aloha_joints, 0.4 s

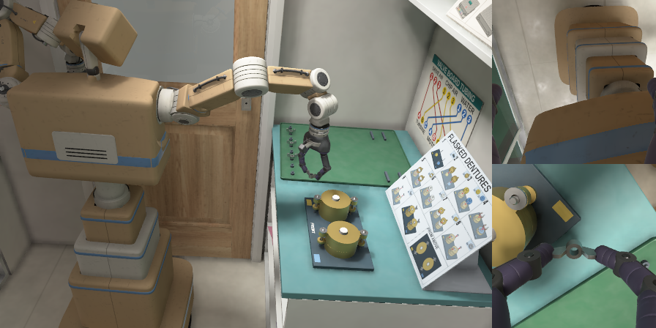R joints 41 141 -78 84 -68 40 -3, -45 -698 123, 0 0 -100, 66 75 0, 34, tips 0 -26 146, 0 25 146. L joints 139 19 -80 140 -65 45 -45, 185 129 172, 0 0 -100, 0 -100 0, 126, tips 0 75 146, 0 -74 147. Torso joints 434. Base. Camera -1135 -532 895, 82 4 -57, 7 -100 4
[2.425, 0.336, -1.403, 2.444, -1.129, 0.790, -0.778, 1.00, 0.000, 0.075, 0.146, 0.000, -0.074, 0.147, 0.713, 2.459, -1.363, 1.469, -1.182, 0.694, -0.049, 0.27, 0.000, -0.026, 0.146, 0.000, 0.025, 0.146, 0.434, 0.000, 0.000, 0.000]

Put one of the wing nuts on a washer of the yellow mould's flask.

[2.425, 0.336, -1.403, 2.443, -1.130, 0.790, -0.779, 1.00, 0.000, 0.075, 0.146, 0.000, -0.074, 0.147, 0.708, 2.424, -1.506, 1.227, -1.211, 0.797, -0.038, 0.16, 0.000, -0.012, 0.142, 0.000, 0.006, 0.140, 0.434, 0.000, 0.000, 0.000]
